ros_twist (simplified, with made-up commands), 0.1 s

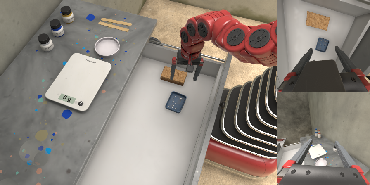R 625 67 505, 47 88 -7, 87 -48 -9, 80. L 351 185 147, 2 5 -100, -94 -33 -4, 80. Camera 274 779 983, 22 -47 -85, -93 -37 -3

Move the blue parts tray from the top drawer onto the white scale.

right_twist: {linear: {x: 0.000, y: 0.000, z: 0.000}, angular: {x: 0.00, y: 0.00, z: 0.00}}
right_gripper: {position: 0.080}
left_twist: {linear: {x: 0.004, y: 0.031, z: -0.062}, angular: {x: 0.33, y: 0.10, z: -0.59}}
left_gripper: {position: 0.080}
